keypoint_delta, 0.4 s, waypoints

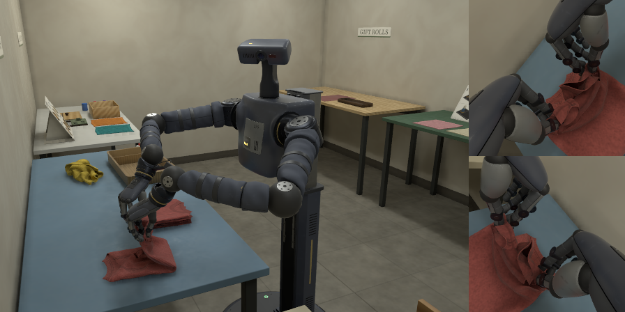R -322 591 1211, 6 99 -8, -64 -2 -77, 1, tips 16 40 125, 22 54 126, 5 57 125, -12 48 122, -28 50 109. L -279 587 1114, -1 100 10, 100 2 -8, 1, tips 16 -37 125, 21 -53 126, 4 -53 126, -13 -47 122, -28 -49 109. Base. Camera 724, 0 30 96, 100 1 0

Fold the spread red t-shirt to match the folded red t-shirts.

R472526495497499497503499504t505540477i497476488m500489495r500500500l500500500 L476527487495500500504500499t504461479i497525489m500512494r500500500l500500500 B500500500
